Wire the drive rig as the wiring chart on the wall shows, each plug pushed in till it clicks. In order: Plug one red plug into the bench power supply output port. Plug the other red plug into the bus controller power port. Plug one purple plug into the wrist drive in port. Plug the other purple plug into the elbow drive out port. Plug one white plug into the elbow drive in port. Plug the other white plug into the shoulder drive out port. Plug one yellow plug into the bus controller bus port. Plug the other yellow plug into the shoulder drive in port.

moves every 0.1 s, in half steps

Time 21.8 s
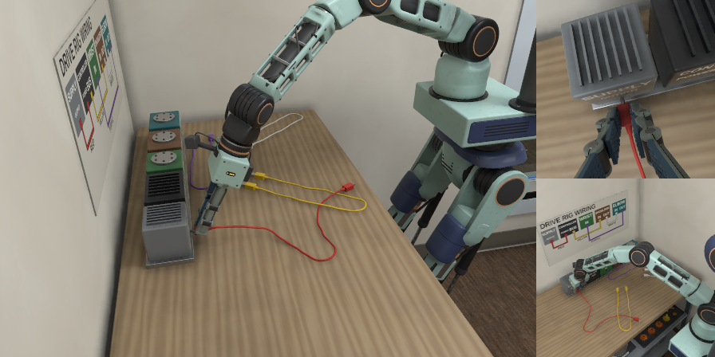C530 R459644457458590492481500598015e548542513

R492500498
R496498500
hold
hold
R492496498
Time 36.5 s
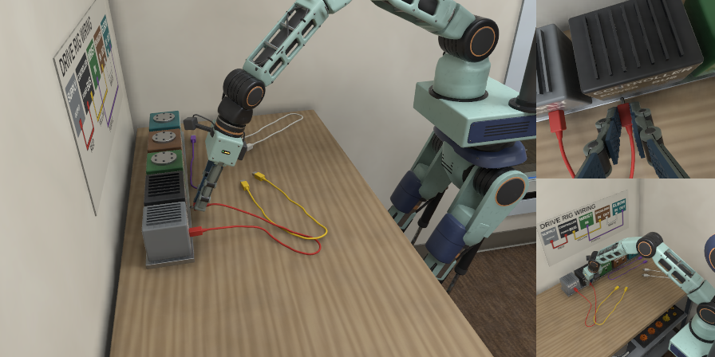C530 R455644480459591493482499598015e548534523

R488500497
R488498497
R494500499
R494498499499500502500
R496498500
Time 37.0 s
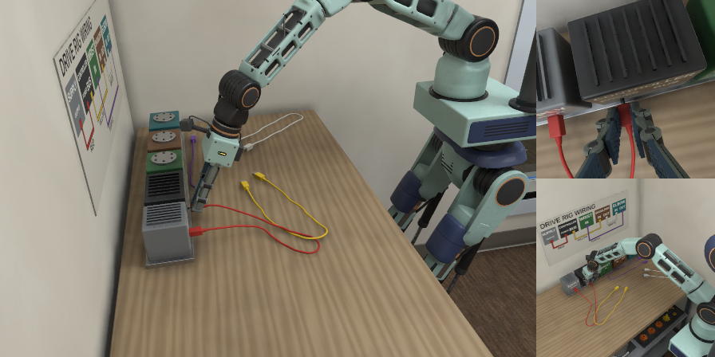C530 R454645480460591493482499598015e547536523

hold
hold
R492496498
R489496496498500503500
R484496495
R480496495
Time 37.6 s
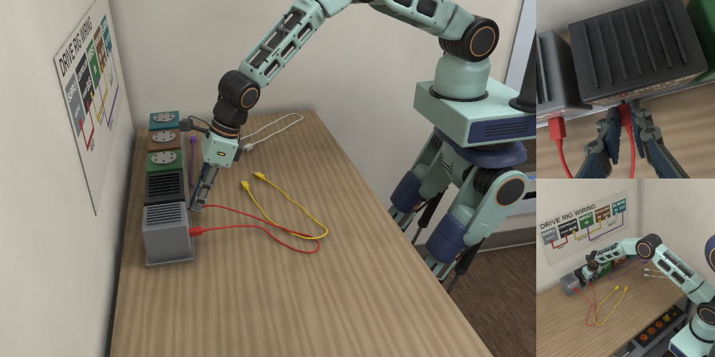C530 R453645480460591493482500598015e546537523

hold
R483496497499500506500
R484496495
hold
hold
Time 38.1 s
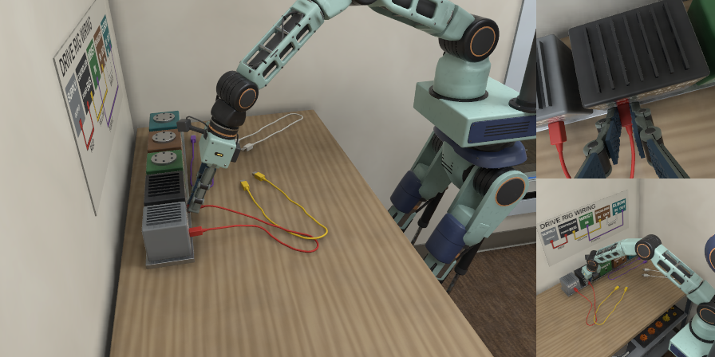C530 R452645480459591493482499598015e546538523

R498496499499498502500e499496509
R504494500e501490510
R507494500
hold
hold
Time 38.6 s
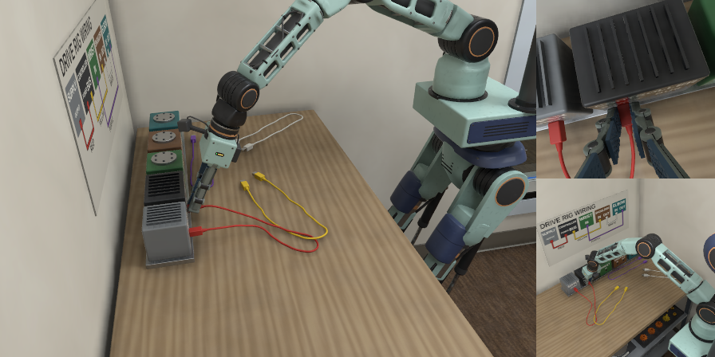C530 R452645480458591493482499598015e546537524

R506494501499500497513
hold
R504496500500500500500
hold
R503498499
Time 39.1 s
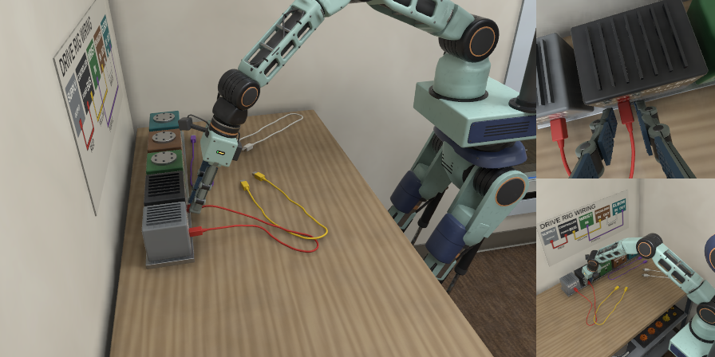C530 R453644480459591493481500598028e546536524

R510476503
R514452508500504500500
R517438526500514500500
R516438544500524500500
R511452564501532498500
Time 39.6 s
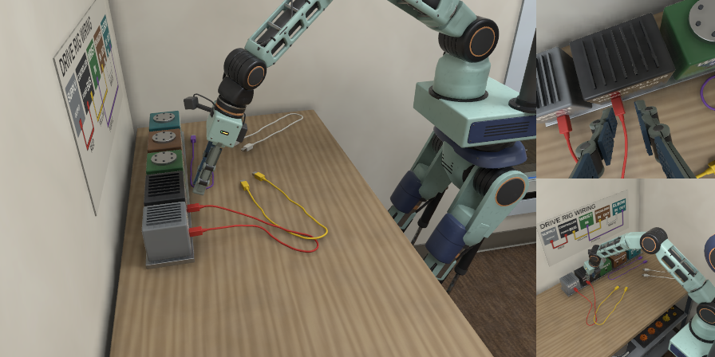C530 R456632485458591496491500600028e552526526

R505472579501536498500
R496494586501538498500
R493504588500538500500
R493510588500540500500
R493510588500538500500
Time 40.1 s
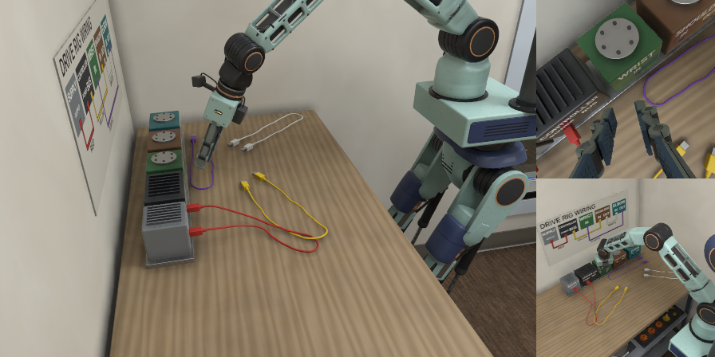C530 R456629508460591511526501596028e555521528

R492512586501538498500
R492512590503540499500
R491510587502538501500e486512513
R493508588502538501500
R493510588500538500500
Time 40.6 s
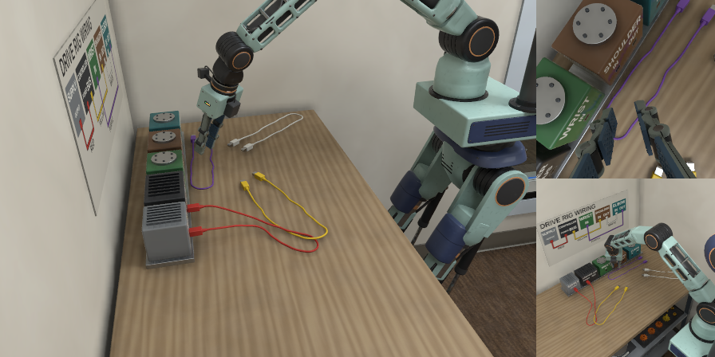C530 R454632532466591524559500581028e552524530

R494510587500538500500
R492510586500538500500
R492510586500538500500
R494510587502538501500
R494510589503538499500
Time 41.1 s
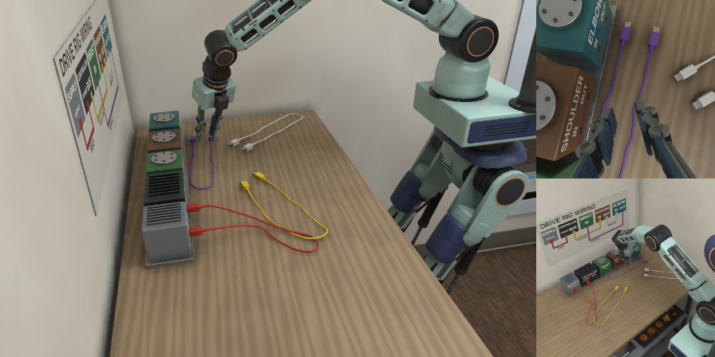C530 R452635555477591535584500555028e546531535

R494510587500538500500
R492510586500536500500
R493508588502538501500
R492510586502538501500
R492510581500536500500
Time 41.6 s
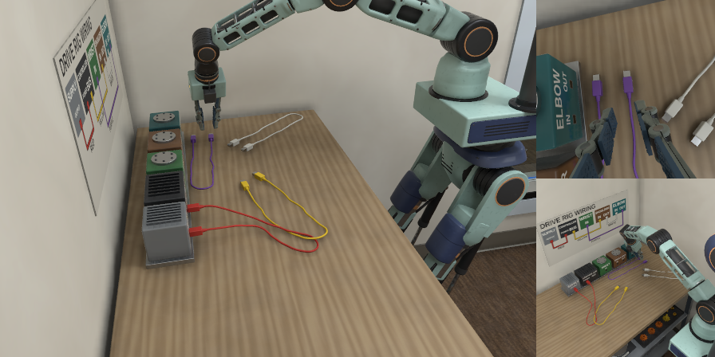C530 R451637579491591541598500522028e539543544

R495510576500532500500
R497506545500518500500
hold
R498498499502500501500
hold
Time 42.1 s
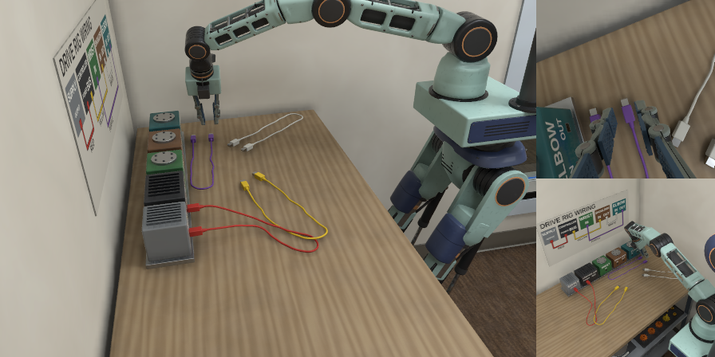C530 R450639589497591542600500507028e536552550

R500504500
R499520502500498500500
R498536503502496501500
R500544504502494501500
R501542503502494501500
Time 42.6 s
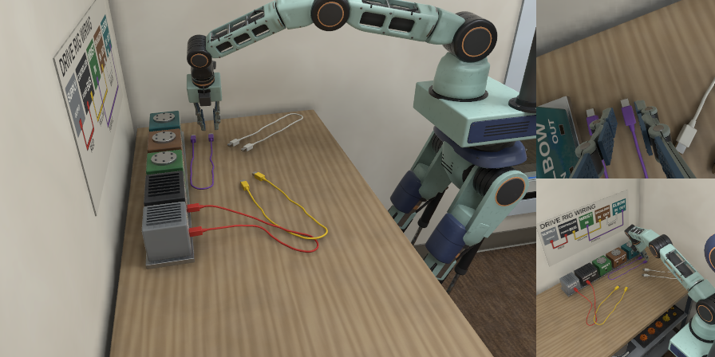C530 R450645590496590542600500509028e535554549

R500538500
R500532500500498500500
R500526500
R500522500
R500512500
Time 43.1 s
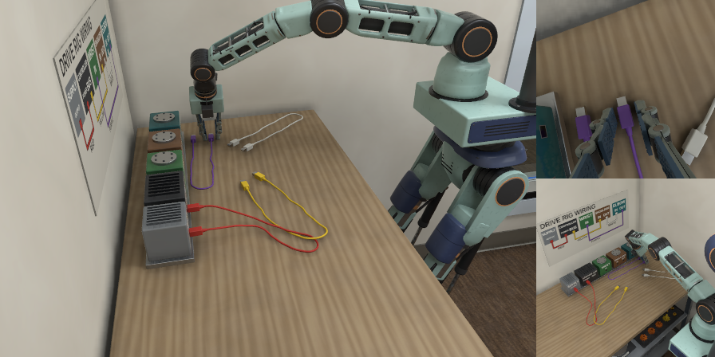C530 R450653590495590543599500511028e534558549

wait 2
R500504500
R499502502500500500490
R499500502500500500490
R499500502500500500473
hold
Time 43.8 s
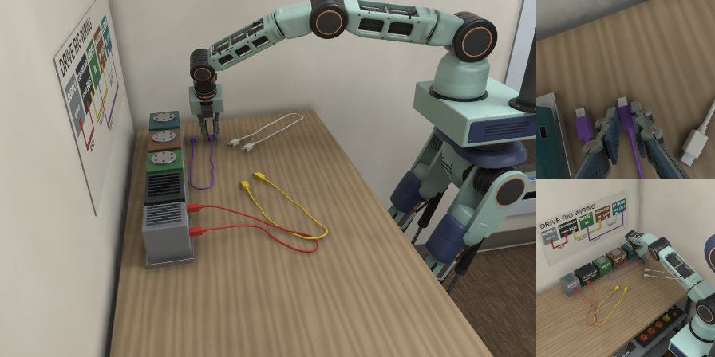C530 R450653590495590543599500511016e534559549

hold
hold
R500496500
R500480500
R498460499
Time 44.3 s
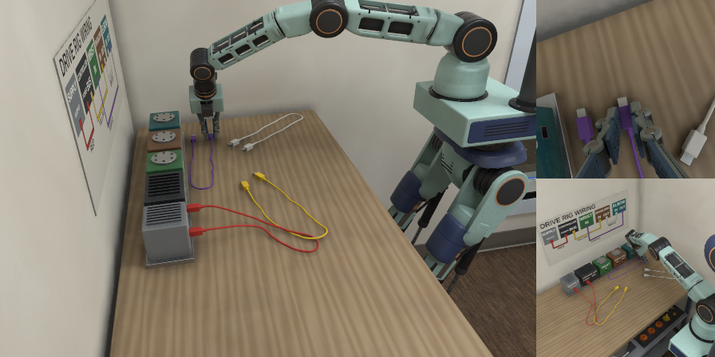C530 R450651590495590543599500511015e535557549

R499440497
R501432498
R502454501
hold
hold
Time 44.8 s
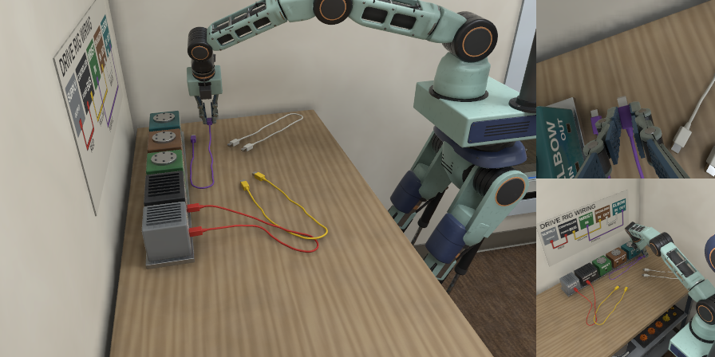C530 R450639590495590543599500511015e536550549

R500500500
R500498496500498500500
R505494475500484500500
R511488453500470500500e525432480
R513484443499464502500
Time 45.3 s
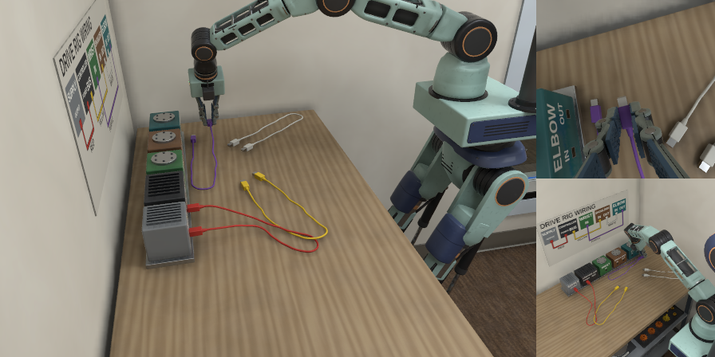C530 R451638585490590542597500523015e539543546

R513486443498462499500
R513486443498462499500
R513484443498462499500
R513486443498462499500
R513490443498464499500
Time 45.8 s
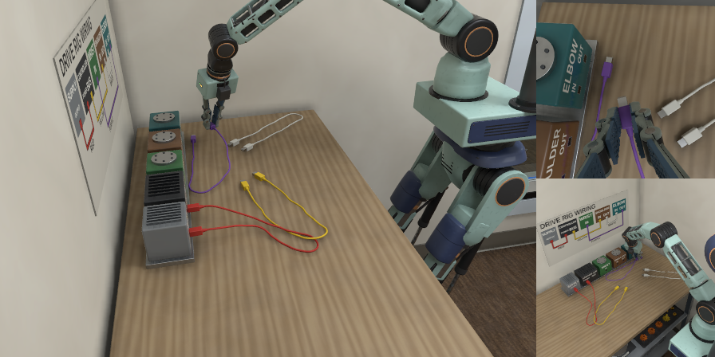C530 R454634569476591535583500556015e547528542

R513492443500464500500
R514492441500462500500
R514494441499462497500
R513496443499462497500
R513500443498464499500
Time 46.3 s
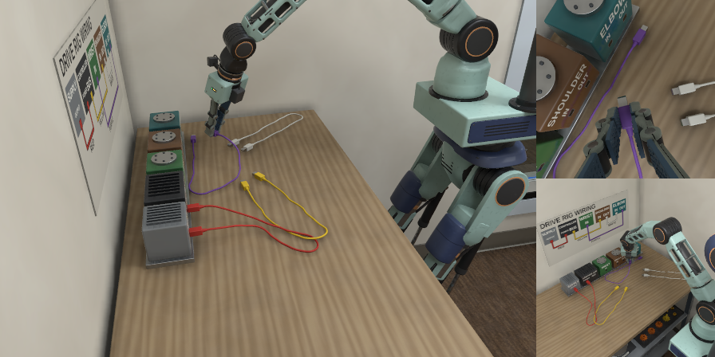C530 R457632554466591525559499581015e553519541

R514502441498464499500
R513504443500464500500
R513506443500462500500
R514510441498462499500
R513510443498462499500
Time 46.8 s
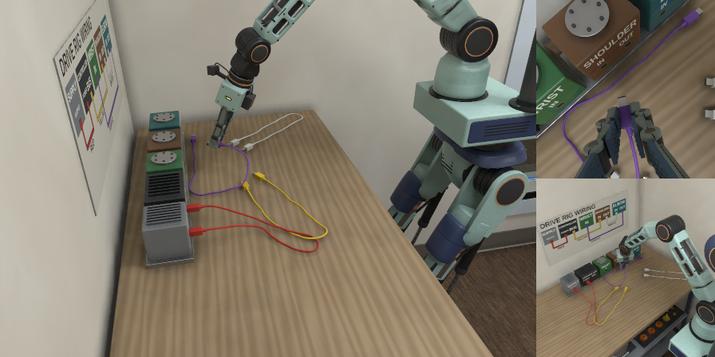C530 R461634538460591512527499596015e556516542

R510510443498462499500
R507514444498462499500
R500520444500462500500
R491526448500464500500
R476530463498470499500
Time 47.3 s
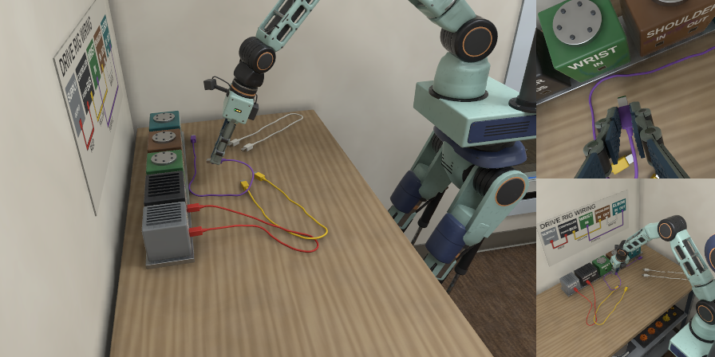C530 R461639523459591498492499600015e553518546

R461532480497478501500
R458524489499488502500
R463514492
R480504495
hold
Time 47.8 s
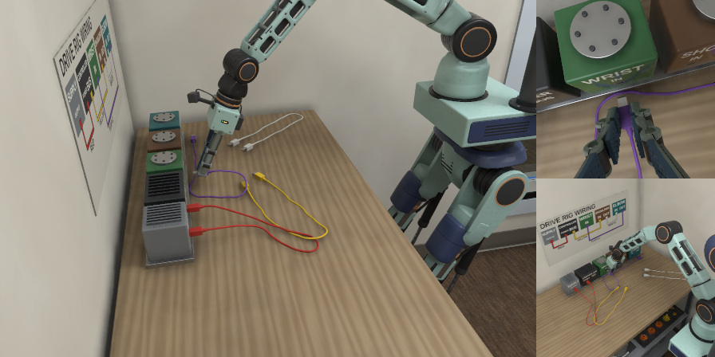C530 R452644519460591493482499598015e546528549

hold
R500500500
hold
R496502500
R487502499
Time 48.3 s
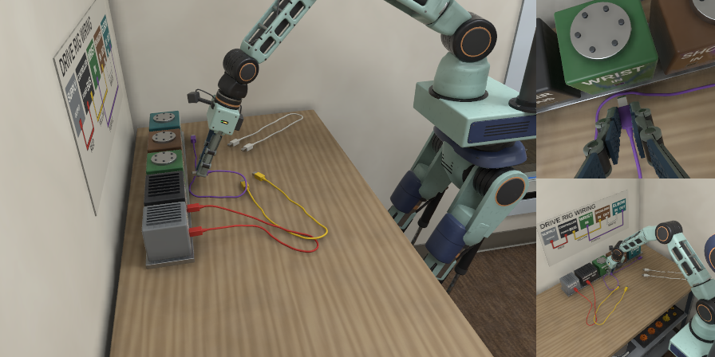C530 R452644519459591493482499598015e546528549

R483502497
R487502499
R489500498
R489500498
R489500498
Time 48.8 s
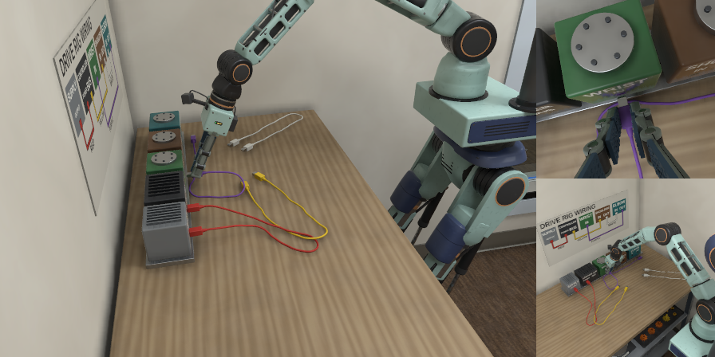C530 R448644519459591493482499598015e544531549

R489500498
R492500498
hold
R497496498
hold
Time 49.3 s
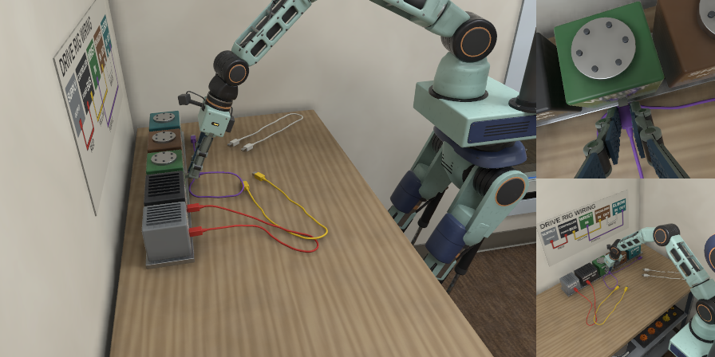C530 R447645519460591493482499598015e544533549

hold
R491496499
R485496498499500502510
R486496496499500502505
hold
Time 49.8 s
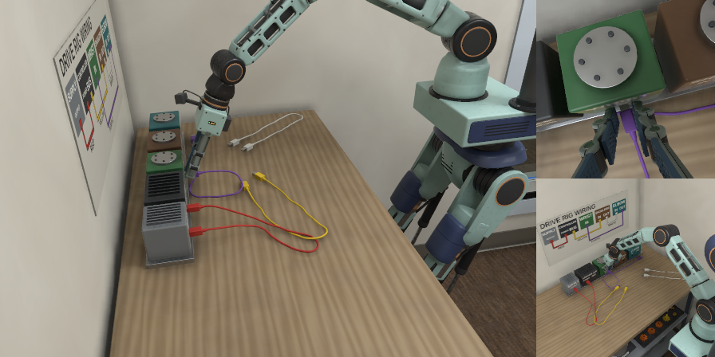C530 R445644518460591493482500598025e543534549

R498502499
R499502502
R505502503
R510502503
R511502502
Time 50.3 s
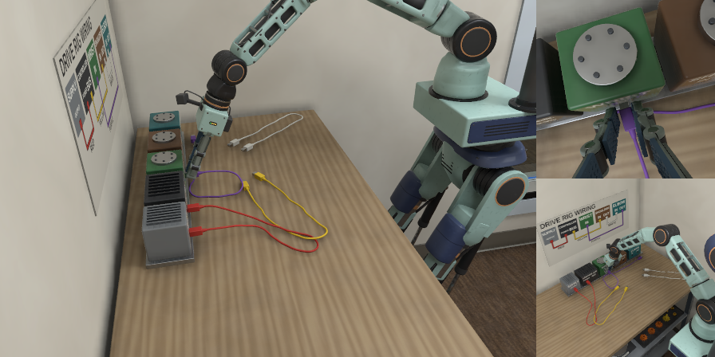C530 R446644519459591493482500598020e543533549

R504500500
hold
R500500500500500500480
hold
hold
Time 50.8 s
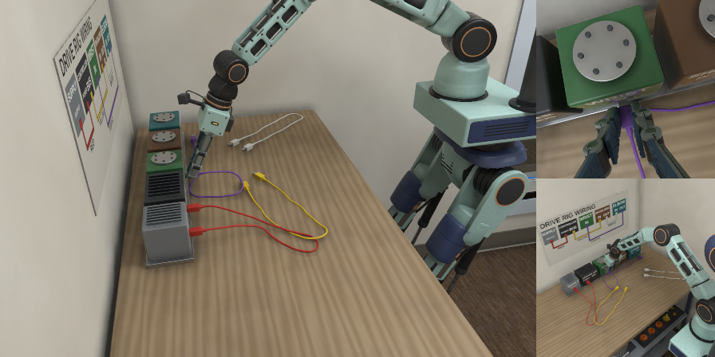C530 R446644519459591493482500598016e544532549

hold
hold
hold
R498500499
R494500499499500502500
R488502497e494510506
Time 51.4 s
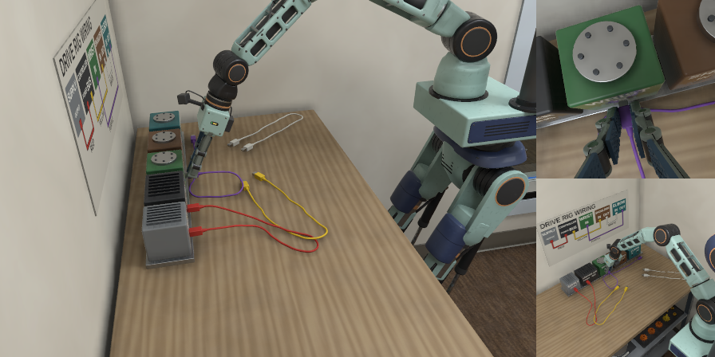C530 R446644519459591493482500598015e544533549

R481502496e494514506
R483502497501500503500e496510502
Re498504499
hold
hold
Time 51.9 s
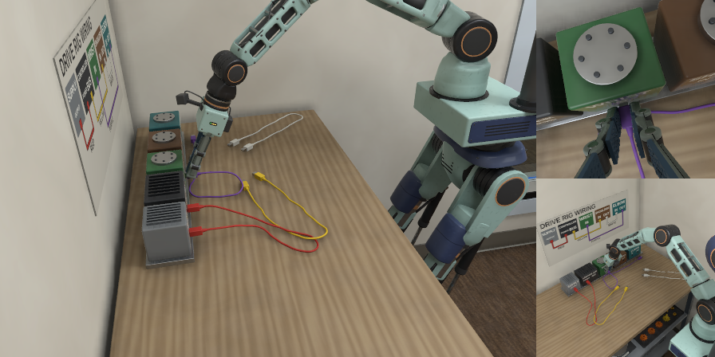C530 R446644518459591493482499598015e543534550

R496500500499500502500
R504500500
R506500501500500500500
hold
hold
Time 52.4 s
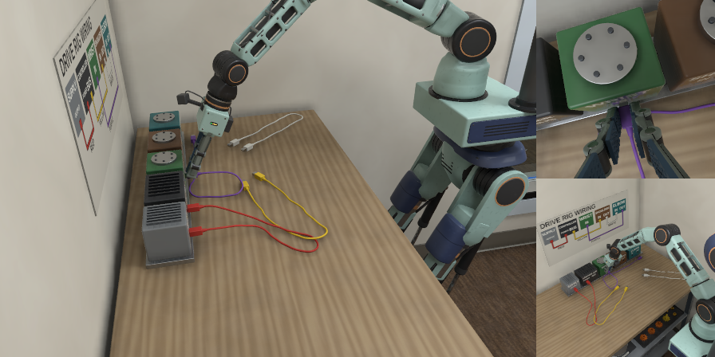C530 R446644518459591493482500598015e543533550

R504500500501500498510
R504500500501500498507
hold
hold
hold
R503500502
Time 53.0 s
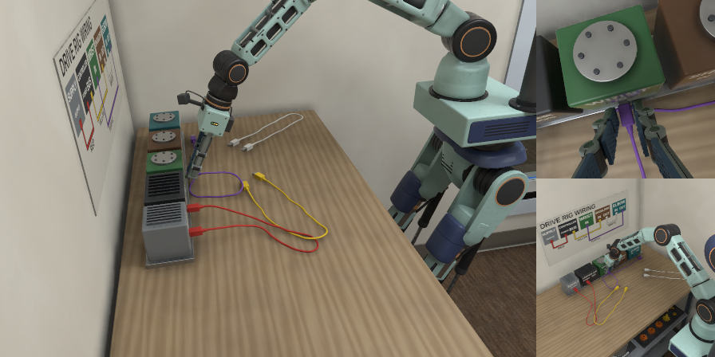C530 R446644519459591493482499598022e543533550

R508500502
hold
hold
hold
R500500500500500500478
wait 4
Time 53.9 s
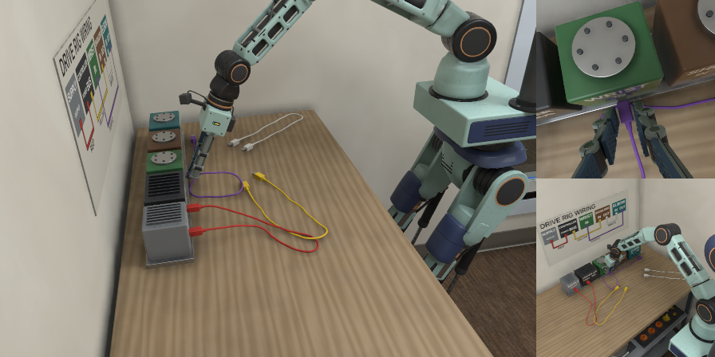C530 R447644519459591493482499598022e544532550

hold
hold
hold
hold
hold
R496500500
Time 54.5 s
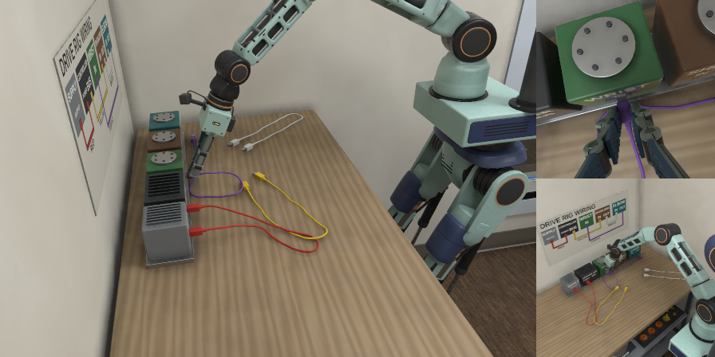C530 R447644519459591493482499598015e544532550

R489500498
R481500496
R474500497
R473502496
hold
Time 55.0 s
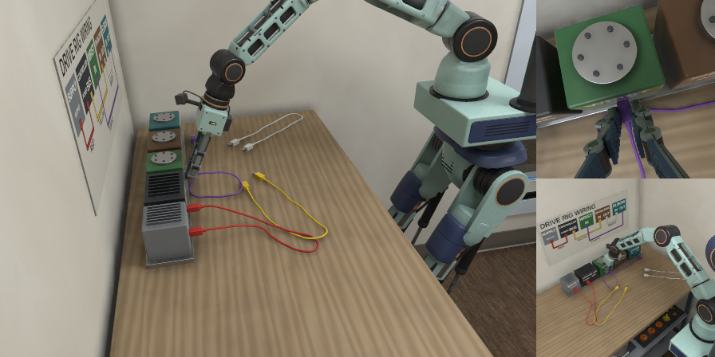C530 R446644519461592494482499598015e543535550

hold
R494500499
R503500502
R506500501
hold
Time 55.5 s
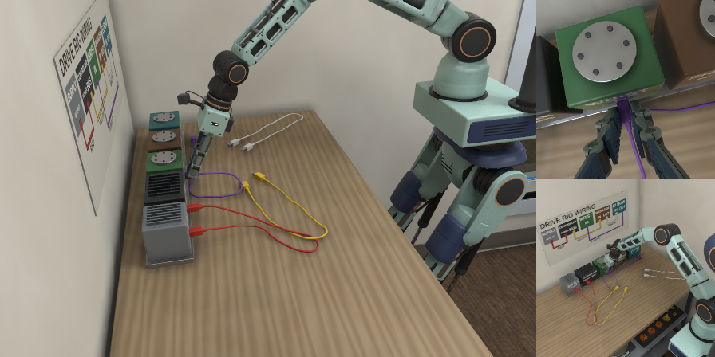C530 R446644519459591493482499598015e543533550

hold
R503498502500500500513
hold
hold
hold
R503498499
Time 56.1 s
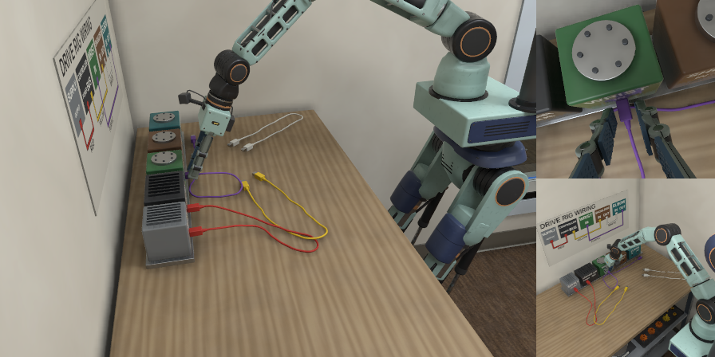C530 R447644519459591493482499598028e544532550

R508478502
R512454507500502500500
R514442520498512499500
R512444530494524499497
R507458543494532499500
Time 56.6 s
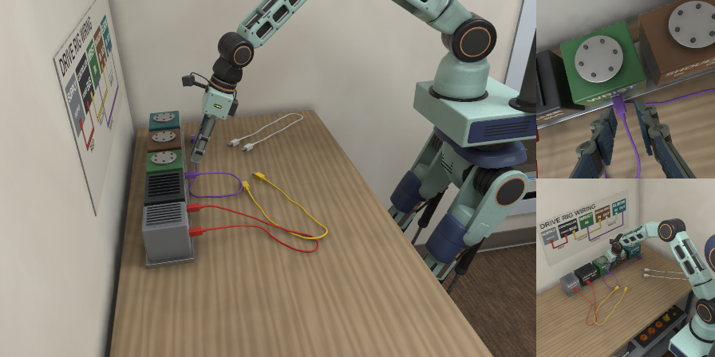C530 R450633523458591495491501600025e549524551

R499472553494536499500
R495486557494538499500
R491498559493536500500
R490504561495538501500
R490506561495538501500
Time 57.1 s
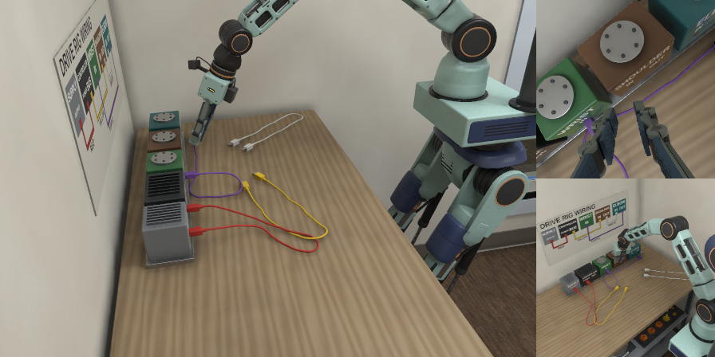C530 R448629538458591504526508596025e551521551

R487508557495536501500
R486510559494536503500
R487510557495536504500
R488508560495538504500
R488508560495538504500
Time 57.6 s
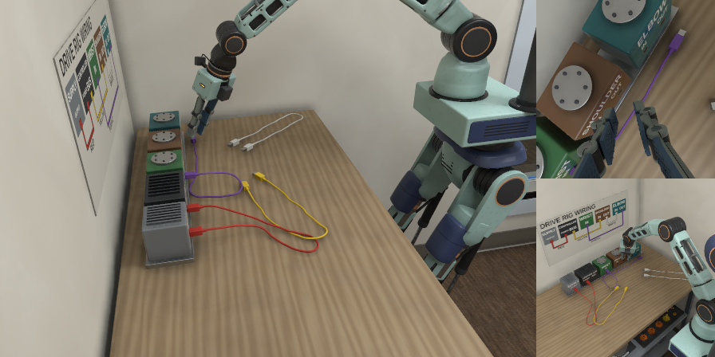C530 R445632554458590513557514581025e549524550

R488508560495536504500
R489508558497536505500
R489508558497536505500e487520502
R488510560497538505500
R487508562496538507500
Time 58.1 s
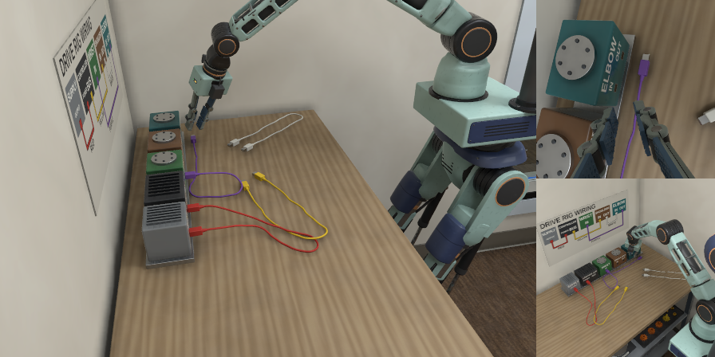C530 R442634571461589523580520556025e546529550

R489508558496538507500
R488508560499536506500
R486510559499536506500
R488508556499534506500
R493504535500520504500
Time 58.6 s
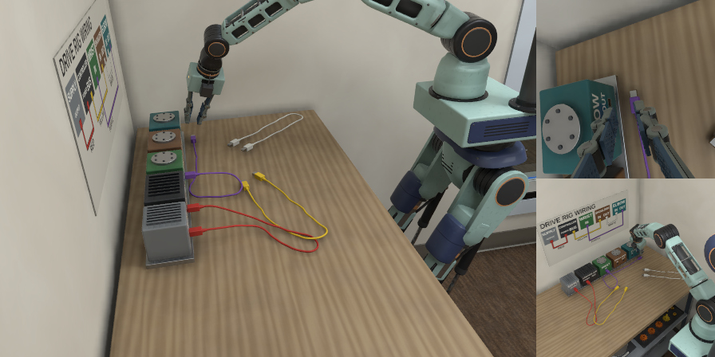C530 R439636586466588534593527526025e541537550

R497500512501508503500
R500500500
hold
hold
hold
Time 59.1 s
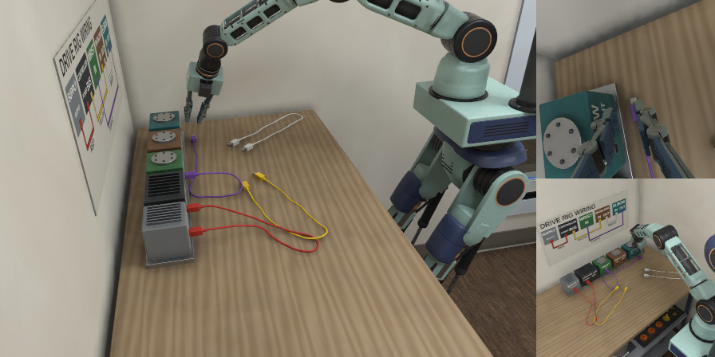C530 R439636588466587535593528522025e541538550

R498518499500496500500
R496538500500492500500
R496548500500490500500
R496544500502492501500
R498540499502494501500
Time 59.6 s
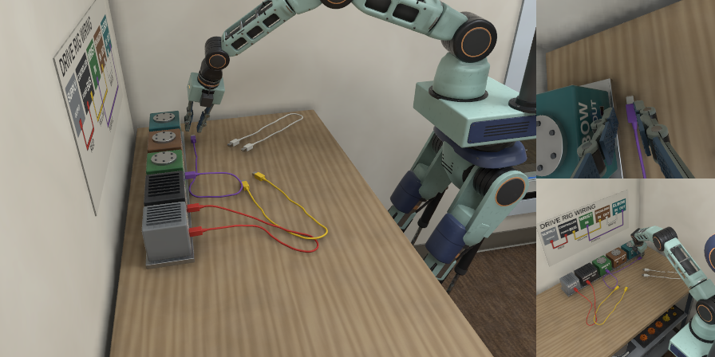C530 R438645588464587533592527528025e539543551

R498534499500496500500
R500528500
R500520500
R500512500
hold
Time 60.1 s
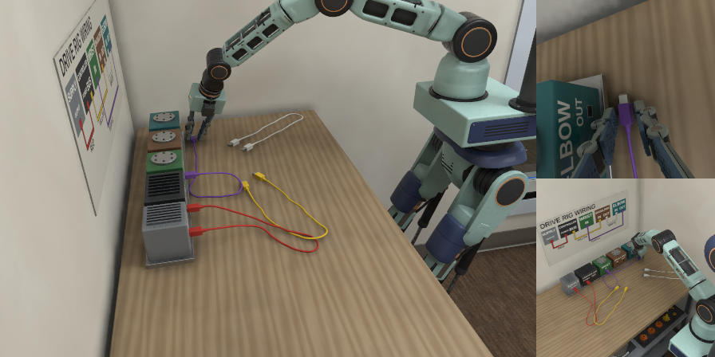C530 R438652588463587533591527530025e538546551

hold
R500502500
R500500500500500500475
hold
hold
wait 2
